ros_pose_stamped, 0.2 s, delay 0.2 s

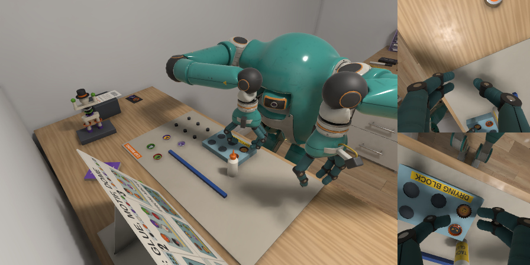R 379 64 48, -1 0 -100, -44 90 0, 42, tips 0 -30 129, 12 29 131, -12 29 131. L 428 318 118, -1 0 -100, 90 -44 -1, 34, tips 0 26 146, 12 -25 146, -12 -25 147. Base. Camera 880 443 557, -51 -63 -59, -75 66 -5
right_pose: {position: {x: 0.3789, y: 0.0637, z: 0.0478}, orientation: {x: 0.226, y: -0.974, z: 0.001, w: 0.003}}
right_gripper: {position: 0.0417}
right_thumb: {thumb_x: 0.0000, thumb_y: -0.0297, thumb_z: 0.1291}
right_index: {index_x: 0.0115, index_y: 0.0291, index_z: 0.1306}
right_middle: {middle_x: -0.0115, middle_y: 0.0291, middle_z: 0.1306}
left_pose: {position: {x: 0.4279, y: 0.3185, z: 0.1183}, orientation: {x: -0.850, y: -0.527, z: 0.002, w: 0.004}}
left_gripper: {position: 0.0343}
left_thumb: {thumb_x: 0.0000, thumb_y: 0.0265, thumb_z: 0.1459}
left_index: {index_x: 0.0115, index_y: -0.0247, index_z: 0.1461}
left_middle: {middle_x: -0.0115, middle_y: -0.0252, middle_z: 0.1467}
base: {forward: 0.0000, left: 0.0000, turn_left: 0.000}

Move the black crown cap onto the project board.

right_pose: {position: {x: 0.3793, y: 0.0635, z: 0.0334}, orientation: {x: 0.227, y: -0.974, z: -0.001, w: 0.003}}
right_gripper: {position: 0.0418}
right_thumb: {thumb_x: 0.0000, thumb_y: -0.0296, thumb_z: 0.1291}
right_index: {index_x: 0.0115, index_y: 0.0292, index_z: 0.1305}
right_middle: {middle_x: -0.0115, middle_y: 0.0292, middle_z: 0.1305}
left_pose: {position: {x: 0.4278, y: 0.3186, z: 0.1178}, orientation: {x: -0.850, y: -0.527, z: 0.002, w: 0.004}}
left_gripper: {position: 0.0345}
left_thumb: {thumb_x: 0.0000, thumb_y: 0.0266, thumb_z: 0.1464}
left_index: {index_x: 0.0115, index_y: -0.0248, index_z: 0.1460}
left_middle: {middle_x: -0.0115, middle_y: -0.0251, middle_z: 0.1468}
